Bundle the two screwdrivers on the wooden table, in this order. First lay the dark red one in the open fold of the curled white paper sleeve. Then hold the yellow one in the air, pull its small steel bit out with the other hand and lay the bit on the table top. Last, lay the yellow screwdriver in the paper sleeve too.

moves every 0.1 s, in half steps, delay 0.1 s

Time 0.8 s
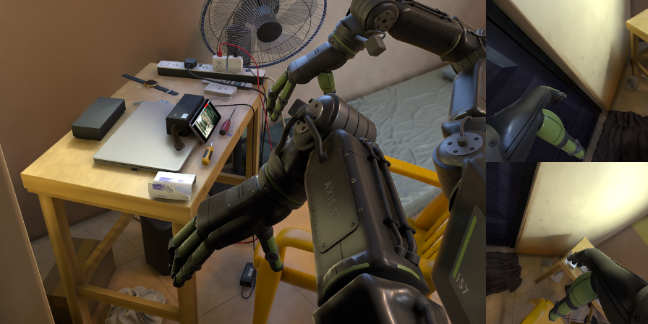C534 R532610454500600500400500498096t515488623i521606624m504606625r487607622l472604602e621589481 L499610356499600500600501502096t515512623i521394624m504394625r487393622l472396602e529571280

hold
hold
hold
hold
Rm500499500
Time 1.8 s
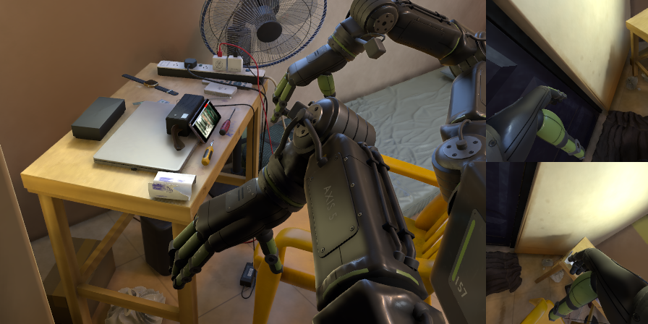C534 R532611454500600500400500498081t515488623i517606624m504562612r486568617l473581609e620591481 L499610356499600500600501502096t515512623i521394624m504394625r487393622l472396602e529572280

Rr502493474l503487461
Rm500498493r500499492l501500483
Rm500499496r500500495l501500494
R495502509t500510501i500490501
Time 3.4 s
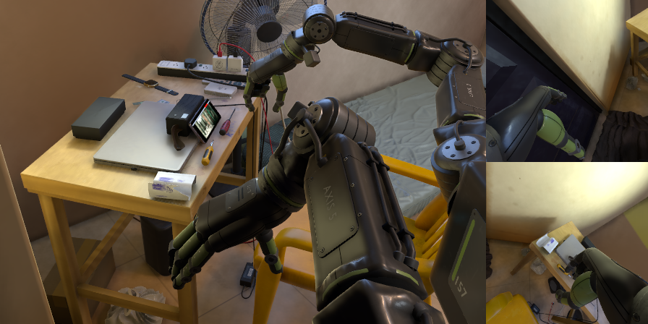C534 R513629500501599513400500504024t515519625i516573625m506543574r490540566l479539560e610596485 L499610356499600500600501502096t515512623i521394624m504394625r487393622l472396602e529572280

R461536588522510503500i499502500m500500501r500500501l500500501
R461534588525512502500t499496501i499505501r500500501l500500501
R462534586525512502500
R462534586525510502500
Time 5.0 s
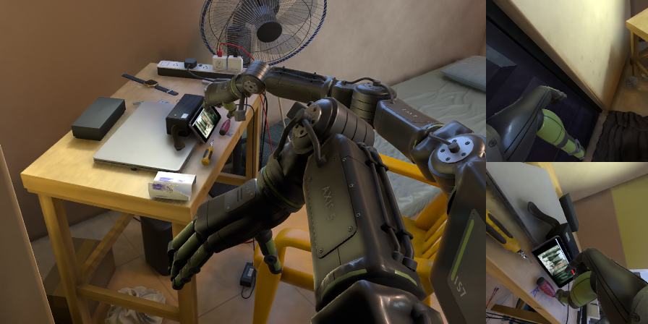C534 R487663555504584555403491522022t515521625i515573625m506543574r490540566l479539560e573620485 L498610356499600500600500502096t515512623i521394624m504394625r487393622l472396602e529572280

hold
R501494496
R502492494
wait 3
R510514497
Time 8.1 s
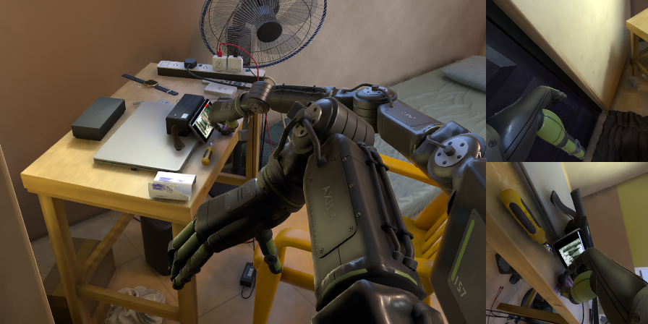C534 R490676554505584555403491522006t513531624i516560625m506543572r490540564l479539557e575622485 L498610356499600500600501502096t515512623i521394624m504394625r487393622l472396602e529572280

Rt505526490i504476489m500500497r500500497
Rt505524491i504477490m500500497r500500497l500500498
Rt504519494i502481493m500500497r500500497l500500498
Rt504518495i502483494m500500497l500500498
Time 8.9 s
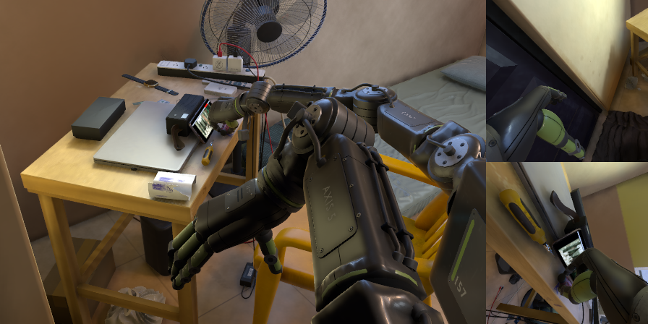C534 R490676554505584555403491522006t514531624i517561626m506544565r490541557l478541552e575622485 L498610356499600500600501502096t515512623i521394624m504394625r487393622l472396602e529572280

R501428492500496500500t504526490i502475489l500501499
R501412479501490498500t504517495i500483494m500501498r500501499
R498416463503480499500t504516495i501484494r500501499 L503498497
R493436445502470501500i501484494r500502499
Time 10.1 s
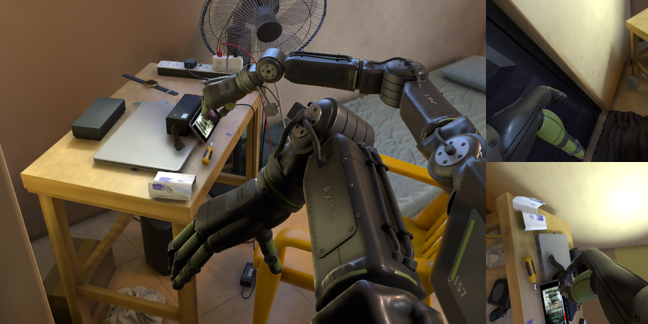C534 R483650524475583550407494464006t515531624i516560625m506545563r490543556l478542551e588608488 L498610356500600500600500502096t515512623i521394624m504394625r487393622l472396602e529572280

R490496442503462499500t503526490i504475489m500500499
R490498442501462498500t502522492i503478491
R492502442501462498500t501516495i501484494
R492504444501462498500t503516495
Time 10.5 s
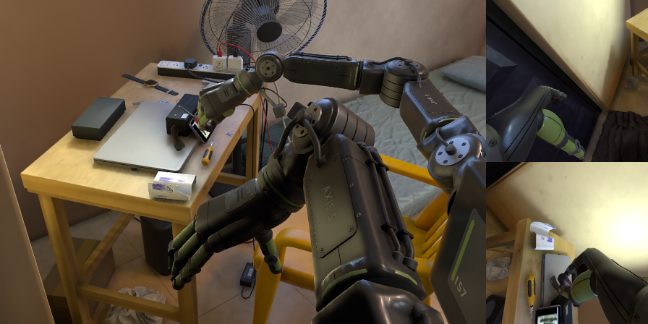C534 R481650511463583542421496439007t514531625i515560625m506545562r490543556l478542551e588608488 L498610356499600500600501502096t515512623i521394624m504394625r487393622l472396602e529572280

R491506446503462499500
R491506446503462499500t502517495m500500501
R491506446501462498500
R489506446501462498500
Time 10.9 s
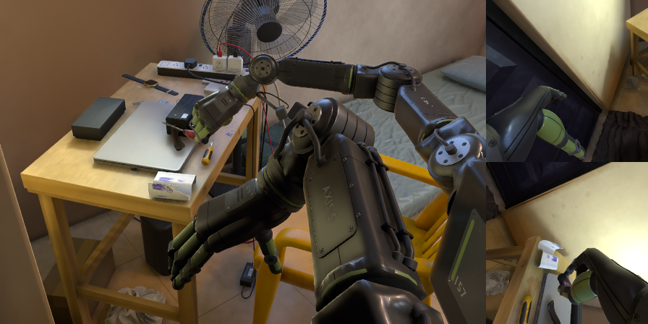C534 R478652499454583532441498419008t515530625i515560625m506545562r490543556l478542551e585611488 L498610356499600500600501502096t515512623i521394624m504394625r487393622l472396602e529572280

R489506446503462499500
R491508446503462499500e466520495
R492508449501462498500e465516492
R492510449501464498500
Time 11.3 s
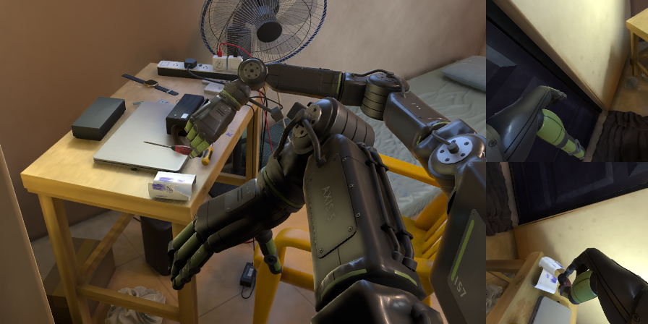C534 R476654487448583518466499406008t514530625i515560625m506545563r490543556l478542551e579615487 L498610356500600500600500502096t515512623i521394624m504394625r487393622l472396602e529572280

R493516458501472498500
R495522471501480498500
R497518484500490500500
R500508494500496500500
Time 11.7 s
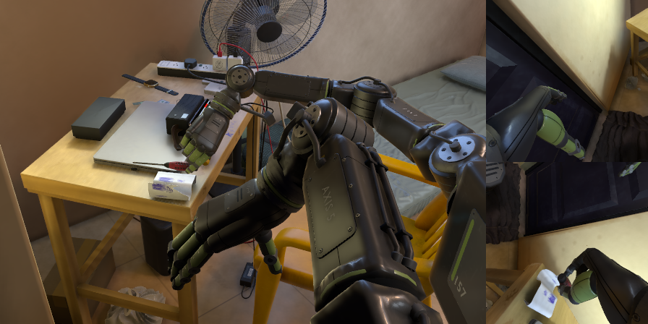C534 R474659479446584508485500401008t514530625i515560625m506545563r490543556l478542551e573619485 L498610356500600500600500502096t515512623i521394624m504394625r487393622l472396602e529572280

hold
hold
R510520491
R516542484
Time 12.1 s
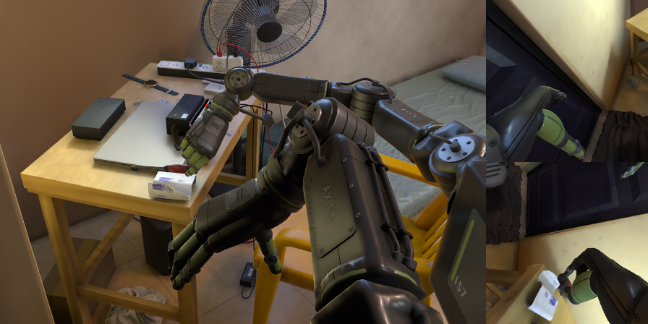C534 R474660479446584508486500401008t514530625i515560625m506545563r490543556l478542551e572619485 L498610356500600500600500502096t515512623i521394624m504394625r487393622l472396602e529572280

R515548488
R508540494t501517495
R505534498
R503530497
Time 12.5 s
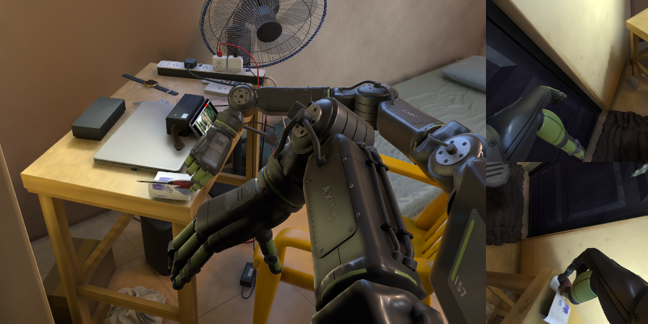C534 R476670477446584508486500401008t514530625i515560625m506545563r490543556l478542551e575621486 L498610356500600500600500502096t515512623i521394624m504394625r487393622l472396602e529572280

R501528498
R501526498
R503514499
hold
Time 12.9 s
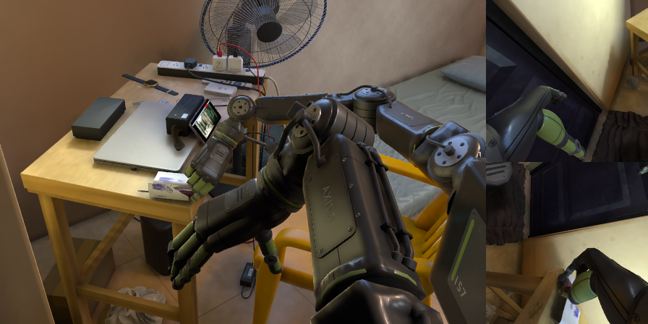C534 R476677477447584507486500401008t514530625i515560625m506545563r490543556l478542551e574623485 L498610356500600500600500502096t515512623i521394624m504394625r487393622l472396602e529572280

hold
R501502498
R501504498
R501504498
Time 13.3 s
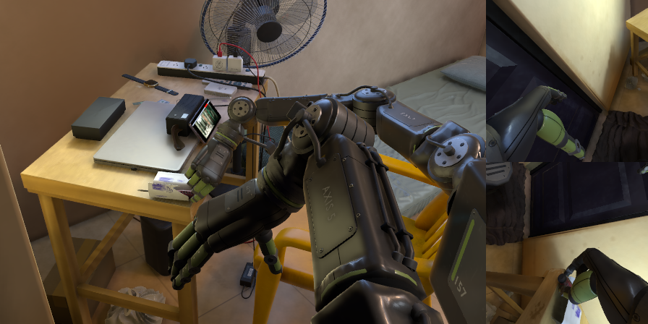C534 R476677477446584508486500401007t513530625i515560625m506545563r490543556l478542551e574623485 L498610356499600500600501502096t515512623i521394624m504394625r487393622l472396602e529572280

Rt502520494i504481493
Rt502523492i504478491
Rt503526490i504475489
Rt503521493i502480492
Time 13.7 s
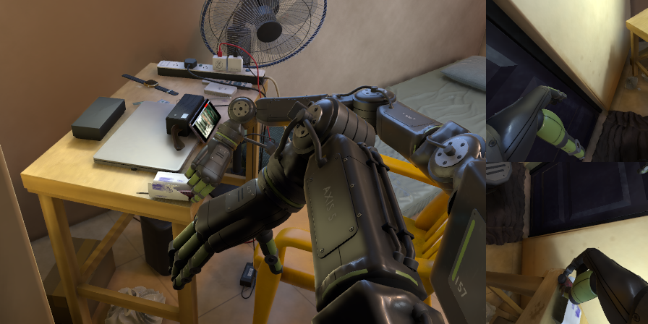C534 R476677477446584507486500401007t512531624i516560625m506545563r490543556l478542551e574623485 L499610356499600500600501502096t515512623i521394624m504394625r487393622l472396602e529572280

R503500499t502507498i501493498
R503498499t501498500i500501500
Rt502497500i501503500
Rt502495500i501505500
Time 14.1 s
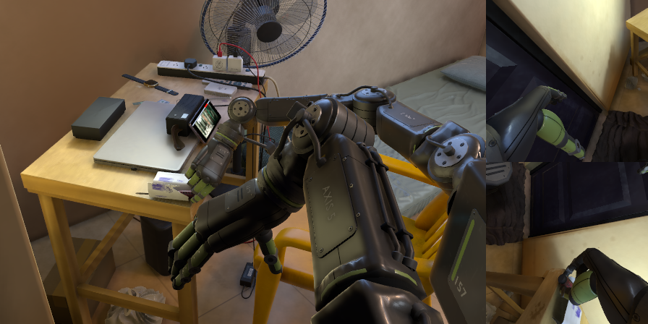C534 R476677477446584507486500401010t511529624i516561626m506545563r490543556l478542551e574623485 L498610356500600500600500502096t515512623i521394624m504394625r487393622l472396602e529572280

Rt503490500i500513500m500498503r500498504l500498503
R501498496t502492500i499514500m500498507l500499503
Rt502496500m500498508r500498507l501498506
Rt501500500i499501500m500500506r500499504l500499504
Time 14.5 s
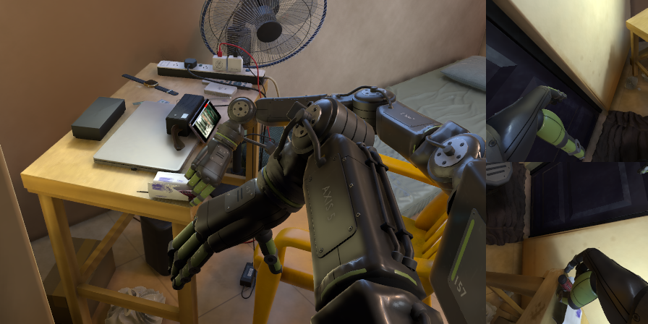C534 R476677477446584507486500401024t514520624i516574625m506543568r490541559l478541553e574623485 L498610356500600500600500502096t515512623i521394624m504394625r487393622l472396602e529572280

R503492499m500501505r500500504l500500503
R503470499t501501500i499497500r500500502l500500502
R500442500r500500502
R501424503498504499500i500499500r500500502
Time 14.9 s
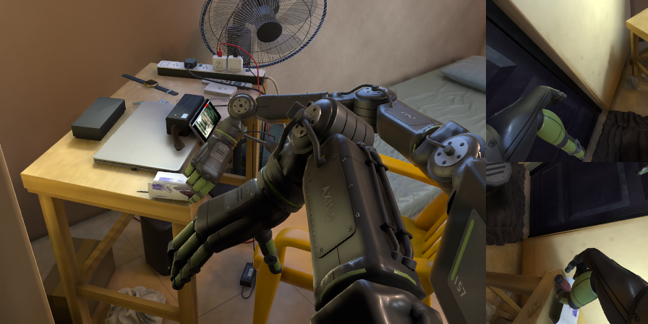C534 R476673477446584508486500401023t515520624i515574625m506543574r490541564l478540558e575622485 L498610356500600500600500502096t515512623i521394624m504394625r487393622l472396602e529572280

R503424510496510499500l501500501
R504442520493520496500r500499501
R505466529489530494500
R505486535487534494500l500499501
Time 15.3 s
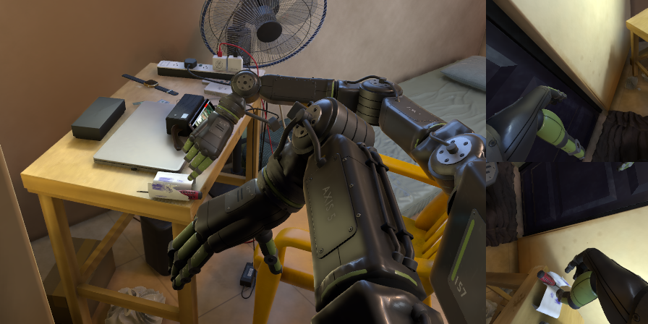C534 R476660480449586510475496403023t515521624i515573625m506543574r490540566l479540559e576618486 L498610356499600500600500502096t515512623i521394624m504394625r487393622l472396602e529572280

R503492535486534493500
R503496535486534491500
R503496535488534492500
R503496535487534494500
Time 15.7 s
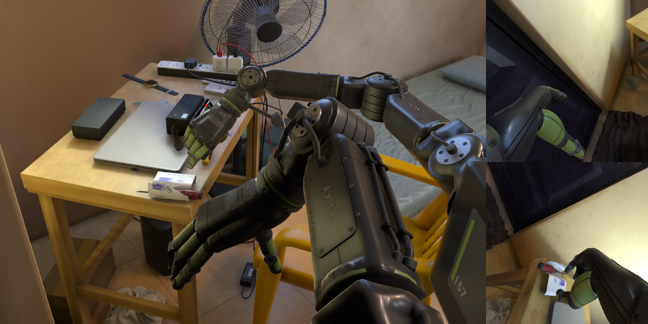C534 R477659488457589513451489414023t515521624i515573625m506543574r490540566l479539560e579616487 L498610356500600500600500502096t515512623i521394624m504394625r487393622l472396602e529572280

R503496535487534494500
R505496535487534494500
R503494535487534494500
R503494535488534492500
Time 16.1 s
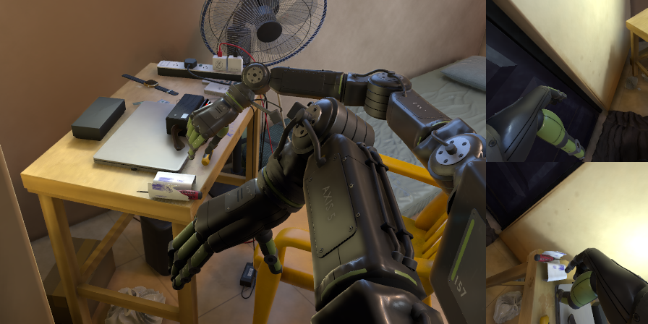C534 R478659496465593514430484430023t515521624i515573625m506543574r490540566l479539560e581615487 L498610356500600500600500502096t515512623i521394624m504394625r487393622l472396602e529572280

R503494535488534492500
R503496535487534494500
R503496535487534494500
R503494535488534492500
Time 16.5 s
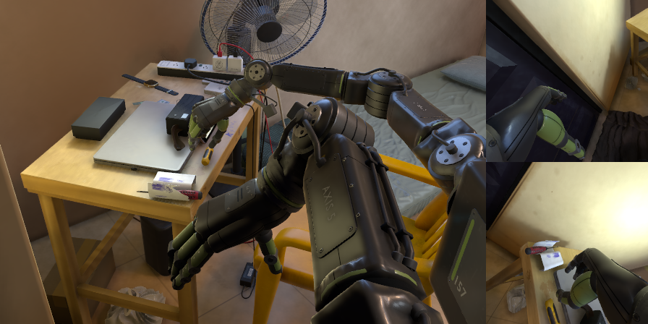C534 R479659504474596513414483452023t515521624i515573625m506543574r490540566l479539560e581614487 L498610356499600500600500502096t515512623i521394624m504394625r487393622l472396602e529572280

R503494535488534492500
R503494535487534494500
R504496537487534494500
R502496537487534494500
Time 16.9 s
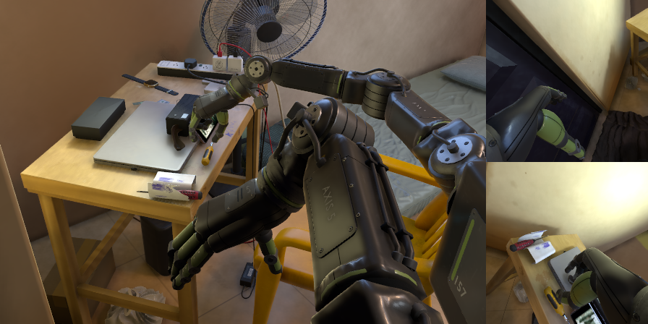C534 R480658512483598509404485477023t515521624i515573625m506543574r490540566l479539560e580615487 L498610356499600500600501502096t515512623i521394624m504394625r487393622l472396602e529572280

R503496535490534492500
R504500533490532492500
R504502531489530494500
R502508524491524495500
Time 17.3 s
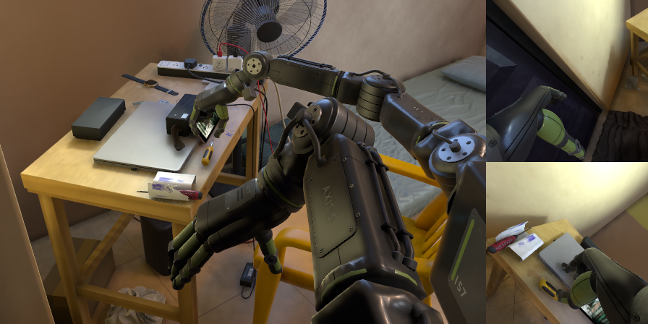C534 R480659520489599504401489503023t515521624i515573625m506543574r490540566l479539560e577616487 L498610356499600500600501502096t515512623i521394624m504394625r487393622l472396602e529572280

R502512513495514496500
R502508505498506499500
hold
hold
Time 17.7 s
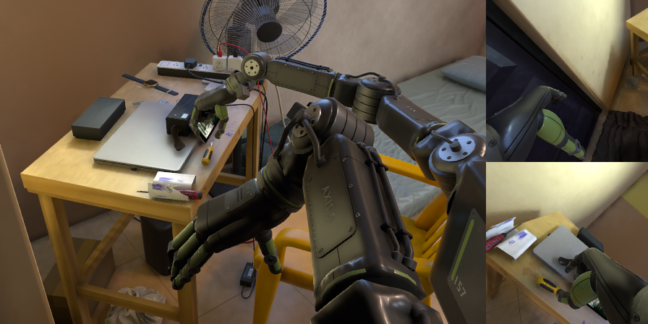C534 R480661523491600501401491513023t515521624i515573625m506543574r490540566l479539560e575617486 L498610356500600500600500502096t515512623i521394624m504394625r487393622l472396602e529572280

hold
R504516506500502500500
R508536513e498502499
R509544516500502500500
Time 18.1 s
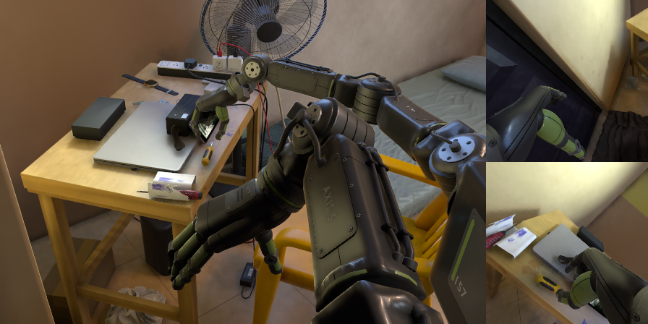C534 R481664524491600501401491514023t515521624i515573625m506543574r490540566l479539560e575617486 L498610356499600500600501502096t515512623i521394624m504394625r487393622l472396602e529572280

R508540513502504501500
R505536504
R502530501
R501526498
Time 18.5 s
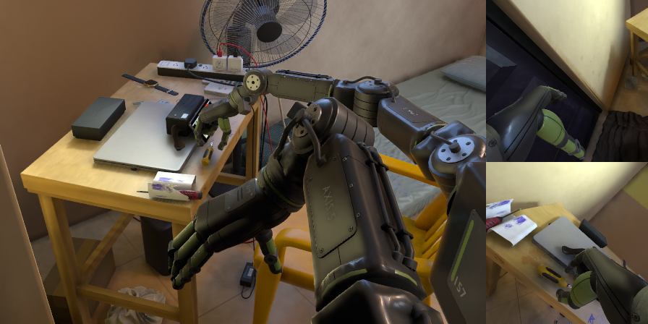C534 R482673526491600502402491515023t515521624i515573625m506543574r490540566l479539560e575619486 L498610356499600500600500502096t515512623i521394624m504394625r487393622l472396602e529572280

R501522498
R503512499
hold
hold
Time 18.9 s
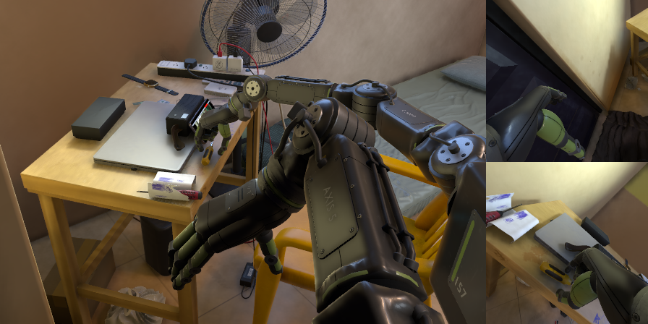C534 R482676526491600502402491515022t515521624i515573625m506543574r490540566l479539560e574620485 L499610356499600500600501502096t515512623i521394624m504394625r487393622l472396602e529572280

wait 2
Li501500500r500508501l500501501
Li502500500m501500500r500538496l502520507
Lm502500500r502563471l505552498
Rt499499501 Lr502553451l507562471
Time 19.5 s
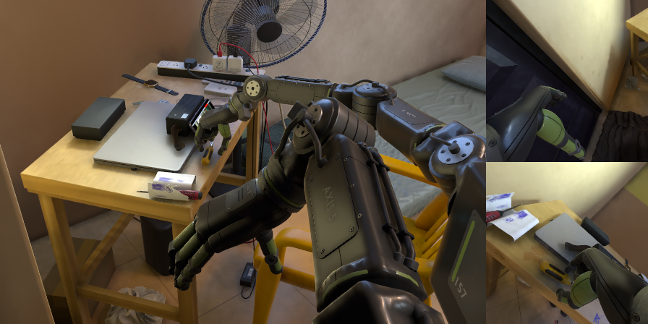C534 R482676527491600502402491515022t515521624i515573625m506543574r490540566l479539560e574620485 L499610356499600500600501502096t515512623i522395624m504394625r487408623l472401605e529572280

Rt499498501 Li501500500r502525452l505540452
Lr501504474l502513464
Ll500499483
Lr500500498
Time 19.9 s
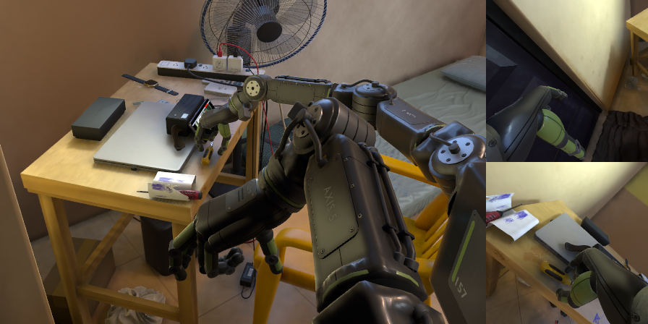C534 R482676527491600502402491515022t515521625i515573625m506543574r490540566l479539560e574620485 L499610356499600500600501502096t515512623i524395624m506394625r490460569l479462565e529572280

R501502496t500505500i500495500 Lr500500498l500499497
R499500496
R499498496t500506500i500495500
Rt500506500i500495500
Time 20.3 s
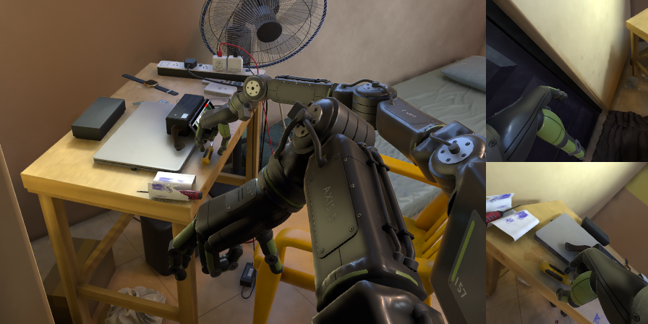C534 R482676526492600502402491515018t515523625i515570626m506543574r490540566l479539560e574620485 L499610356499600500600501502096t515512623i524395624m506394625r490460566l478461560e529572280

Rt500505500i500495500
Rt500505500i500494500
Rt500505500i500494500
Ri500494500
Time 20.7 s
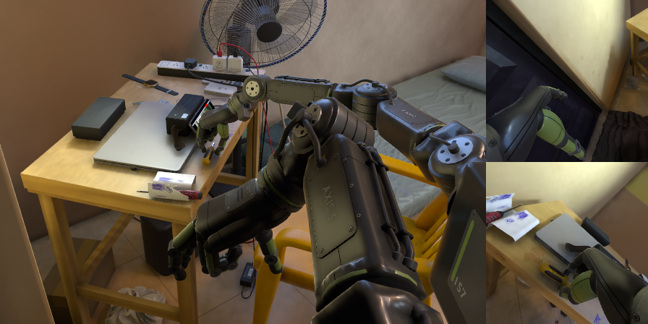C534 R482676526492600502402491515010t515529625i515564626m506543574r490540566l479539560e574620485 L498610356499600500600501502096t515512623i524395624m506394625r490460566l478461560e529572280

Rt501512496i502488496m500500499r500501499l500500499
Rt502524491i504477490m500500497r500500497l501500497
Rt504533485i506469484
Ri506471486m500500497r500500497l501501497
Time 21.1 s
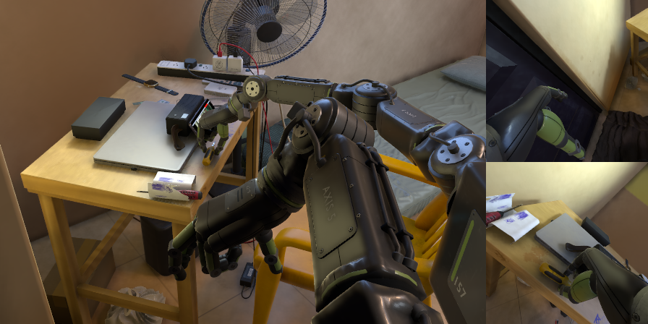C534 R482676526491600502402491515007t515531625i515561625m506544573r490540565l479539559e574620485 L498610356500600500600500502096t515512623i524395624m506394625r490460566l478461560e530572280

Rt504533485i506470485m500500497r500500497l501501497
Rt504532486m500500497r500500497
Rm500500497r500500497l500500498
hold
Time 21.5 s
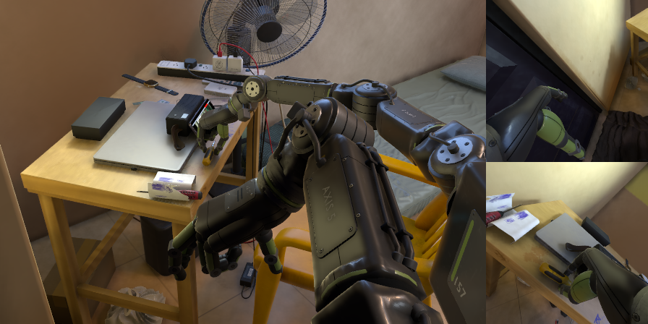C534 R482676526491600502402491515006t515532624i516561625m507544569r490540560l479540555e574620485 L498610356500600500600500502096t515512623i524395624m506394625r490460566l478461560e529572280

Rm500500497r500501497l500500498
R503482499 L499502502501502504500t500489501i500515501m500512500
R503456497m500500497l500501498 L495506509503504510500
R500430487500500500500 L493512514505506516500t500486501i500512500m500512500
R497416472m500501498r499501499l500501499 L489516520505506523500t500488500i500511500m500512500
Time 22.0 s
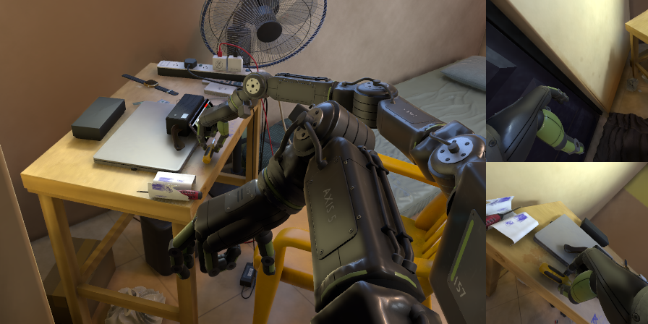C534 R482673526492600502402491515006t515532624i516561625m507544565r491541557l479540552e575619486 L498611357496600501600504501083t515504624i524407626m506403625r490460566l478461560e529573280

R495426446498504499500 L485520525506508525500t500488500i500512500m500512500
R491450416499506497500 L484522528505510527500t500488500i500512500m500512500
R488470399499508496500r500502499l500501499 L485524526505510527500t500489500i500505500m500511500
R486478392499508497500 L485522526507510528500t500496500i500505500m500505500
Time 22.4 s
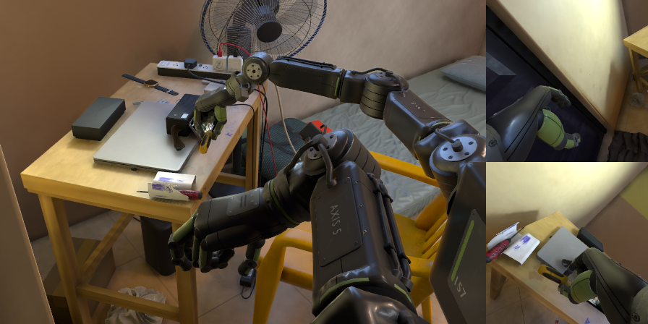C534 R481659515492600501402492518006t515532624i516561625m507545563r490542557l478541551e579614487 L494615363479598505598521495055t515489624i524421626m506418625r490460566l478461560e528575282

R487480390499508497500 L482522528507510528500t500498500i500503500m500504500
R487480390499508497500 L482524528507510530500t500497500e489514520
R484480391499508497500 L485522526507510530500t500494499i500503499m500504499l501500499
R484482391499508497500 L485522526507510528500t500497500i500500499m501501500l501500500
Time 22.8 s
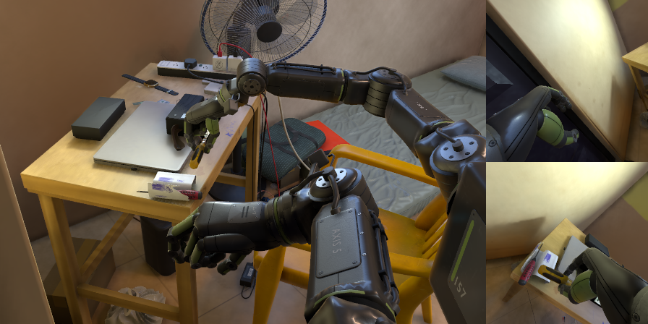C534 R477655492494600502403494523006t515532624i516561625m507545563r490543556l478542550e580614487 L489620369459591512590542490043t515483625i524426626m506425625r490460566l478461560e525579284

R486480392499508497500 L482524528507510528500i500499500
R486480392497508497500 L483524526505510527500
R486480392497508497500e443514481 L485524526505510527500t500501500
R487482390499508497500e438510477 L482524528507510530500
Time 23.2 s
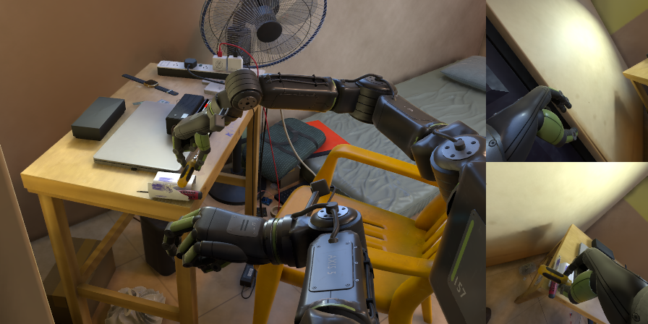C534 R474651469496600501405496529006t515532624i516561625m507545563r490543556l478542550e571617485 L484625376443580519579560486040t515480624i524425625m507426625r490460566l479461560e522584288

R486482392501508498500 L482524528507510530500
R486482392499508497500 L483524526507510528500
R486480392499508497500 L485522526507510528500e490534528
R489480390499506497500 L483524526507510528500e492534531
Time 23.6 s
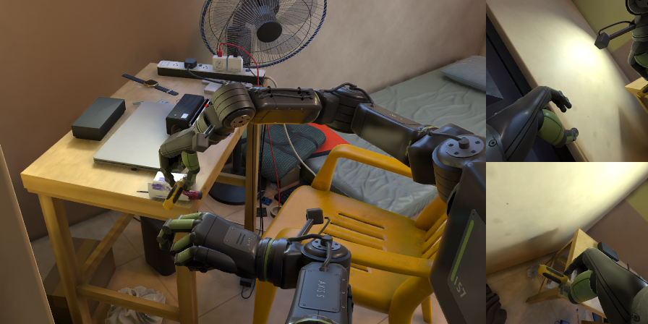C534 R470648446497600501407497535006t515532624i516561625m507545563r490543556l478542550e556620478 L479630382429565527564575484040t515481624i524425625m507426625r490460566l479461560e519592294

R488480392499506497500 L481524530507510530500e491548533
R488482399499508497500 L482524534507510530500e491564526
R489486414501506496500 L485524539506510525500e493578525
R492488436501504498500e468496470 L488522549506508521500e497582527
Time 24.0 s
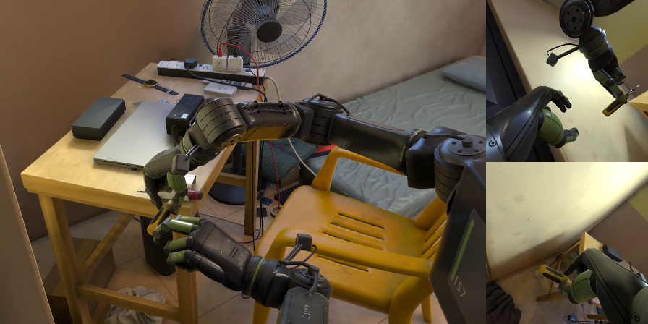C534 R467644423499600500409499541006t515532624i516561625m507545563r490543556l478542550e540621466 L474635389420548535545588483040t515481624i524425625m507426625r490460566l479461560e517602300

R498490461e476498473 L492516548503504516500e502574526
R501494484 L499510540501502509500e504556525
L502502524e504538512
hold
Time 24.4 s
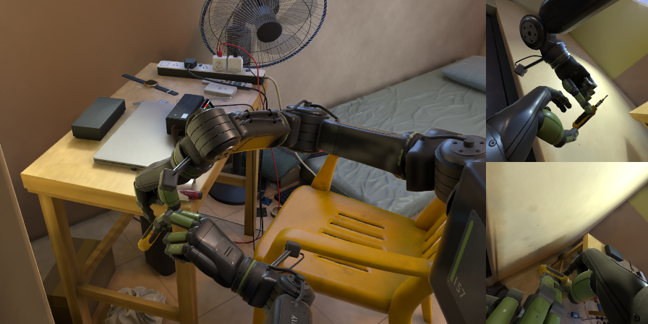C534 R466643414500600500409500542006t515532624i516561625m507545563r490543556l478542550e533620460 L472639400416538539534593484040t515481624i524425625m507426625r490460566l479461560e518617305

hold
hold
hold
hold
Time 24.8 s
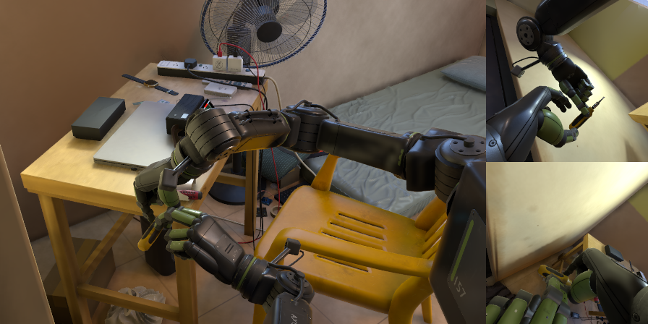C534 R466643414500600500409500542006t515532624i516561625m507545563r490543556l478542550e533620460 L472640401416537539534593484040t515481624i524425625m507426625r490460566l479461560e518620306

R502498501 L501494496
hold
R503498499 L503496497
hold
hold
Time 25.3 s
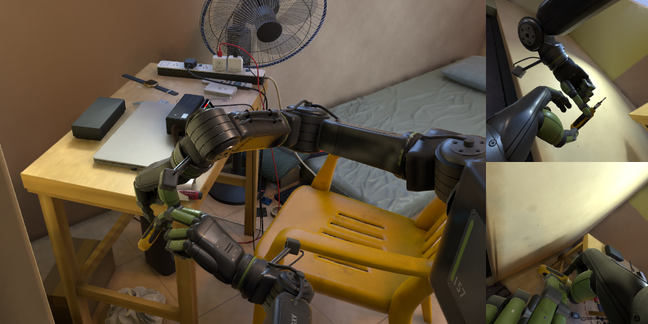C534 R466643414500600500409500542006t515532624i516561625m507545563r490543556l478542550e533620460 L472639400416537539534593484040t515481624i524425625m507426625r490460566l479461560e518619305

L485504501e502516501
L469508504e504532499
L463510504e506538500
L468510506e508538503
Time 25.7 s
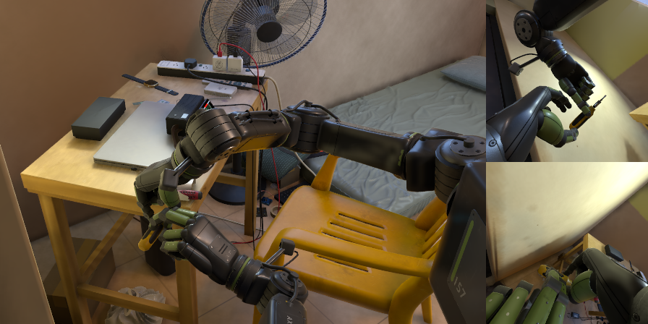C534 R466643414500600500409500542006t515532624i516561625m507545563r490543556l478542550e533621460 L468640401416538539534593484040t515481624i524425625m507426625r490460566l479461560e518623305

L474510508e508534509
L482508509e507526511
L490502505e504512508
Le501502503
